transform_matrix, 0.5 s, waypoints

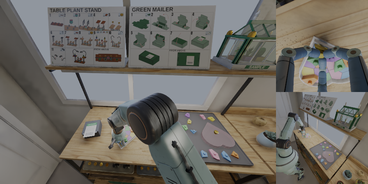R 385 362 31, 0 -1 -100, 75 66 0, 9, tips 0 -13 132, 10 6 132, -10 7 132. Base. Camera 57 215 722, 81 5 -58, 6 -100 0
matrix: -0.664 0.748 0.001 0.385 0.748 0.664 -0.007 0.362 -0.006 -0.004 -1.000 0.031; gripper: 0.009; thumb: 0.000 -0.013 0.132; index: 0.010 0.006 0.132; middle: -0.010 0.007 0.132
base: 0.000 0.000 0.000

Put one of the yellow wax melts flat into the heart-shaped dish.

matrix: -0.664 0.748 0.001 0.385 0.748 0.664 -0.007 0.361 -0.006 -0.004 -1.000 0.021; gripper: 0.000; thumb: 0.000 -0.008 0.129; index: 0.003 0.000 0.126; middle: -0.003 0.000 0.126
